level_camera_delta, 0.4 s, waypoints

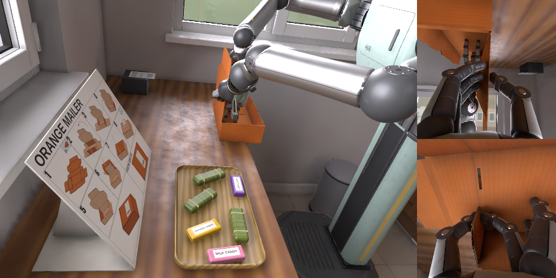R 146 515 1097, -2 100 10, 8 10 -99, 0, tips 0 -21 143, 23 82 143, 0 -7 140, -23 81 143. L 107 379 894, -7 64 76, -100 -2 -7, 7, tips 0 13 144, 23 -10 145, 0 -13 146, -23 -17 145. Base. Camera 1336, 6 52 85, 99 -12 0

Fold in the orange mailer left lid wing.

R503508502503499499500t500521491i500496502m500476481r500497501 L507501466500501500521t500515500i500486501m500488500r500486500 B500500500
